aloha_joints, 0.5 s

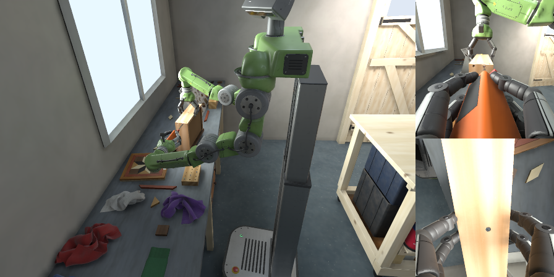R joints 19 4 74 32 55 -142 38, 540 -360 1061, 1 -1 -100, 100 -3 1, 73, tips 18 -46 146, 18 42 146, -18 43 146, -18 -45 146. L joints -3 3 54 16 126 -108 18, 530 -76 1057, -2 -100 2, -100 2 1, 16, tips 20 15 144, 18 -17 145, -18 -19 145, -18 19 145. Torso joints 820. Base. Camera 20 1003 1729, 24 -82 -51, -97 -26 -5
[-0.048, 0.058, 0.941, 0.272, 2.204, -1.881, 0.307, 0.12, 0.020, 0.015, 0.144, 0.018, -0.017, 0.145, -0.018, -0.019, 0.145, -0.018, 0.019, 0.145, 0.337, 0.067, 1.300, 0.566, 0.965, -2.484, 0.663, 0.58, 0.018, -0.046, 0.146, 0.018, 0.042, 0.146, -0.018, 0.043, 0.146, -0.018, -0.045, 0.146, 0.820, 0.000, 0.000, 0.000]

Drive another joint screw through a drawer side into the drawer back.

[-0.068, 0.052, 0.946, 0.280, 2.193, -1.852, 0.290, 0.01, 0.019, -0.016, 0.125, 0.018, 0.028, 0.112, -0.018, 0.028, 0.111, -0.018, -0.028, 0.111, 0.328, 0.065, 1.310, 0.555, 0.975, -2.490, 0.680, 0.46, 0.018, -0.006, 0.136, 0.018, -0.016, 0.122, -0.018, -0.016, 0.120, -0.018, 0.016, 0.120, 0.820, 0.000, 0.000, 0.000]
